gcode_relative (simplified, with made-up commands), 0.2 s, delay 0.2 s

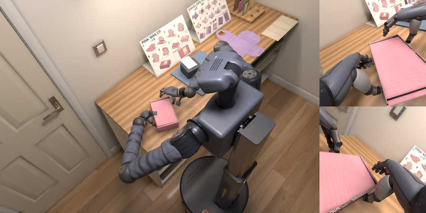R 516 -58 887, 31 15 -94, 92 23 33, 80, tips 14 0 124, 21 95 126, 4 94 125, -12 95 121, -28 96 107. L 475 114 871, -17 -36 -92, -91 41 1, 72, tips 15 -3 124, 21 -90 125, 4 -90 126, -13 -91 121, -27 -92 108. Base. Camera -248 535 2184, 48 -33 -82, -68 -73 -11

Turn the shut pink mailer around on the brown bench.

T1 G91 G1 X13.4 Y6.5 Z-3.5 A0.0 B4.9 C1.3 S78.7
T2 G91 G1 X-11.3 Y0.0 Z0.4 A-0.5 B0.0 C8.0 S72.5
